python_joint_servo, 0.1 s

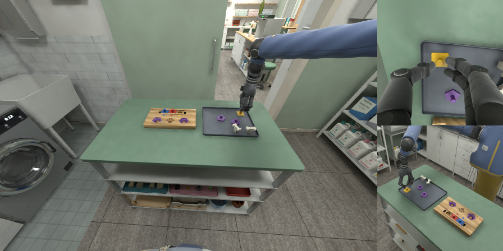R joints 114 34 -124 82 -73 22 -47, 896 -322 62, 0 1 -100, -100 -4 0, 21, tips 0 -22 177, 15 21 178, -15 21 178. Torso joints 594. Base. Camera 140 -1 556, 74 4 -67, 6 -100 0
arm.servo_j([1.993, 0.599, -2.163, 1.429, -1.269, 0.387, -0.821])
arm.gripper.move(0.021)
arm.move_thumb(0.000, -0.022, 0.177)
arm.move_index(0.015, 0.021, 0.178)
arm.move_middle(-0.015, 0.021, 0.178)
torso.move(0.594)
base.move(0.000, 0.000, 0.000)

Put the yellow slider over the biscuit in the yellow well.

arm.servo_j([1.969, 0.592, -2.161, 1.419, -1.254, 0.374, -0.818])
arm.gripper.move(0.025)
arm.move_thumb(0.000, -0.024, 0.177)
arm.move_index(0.015, 0.024, 0.178)
arm.move_middle(-0.015, 0.023, 0.178)
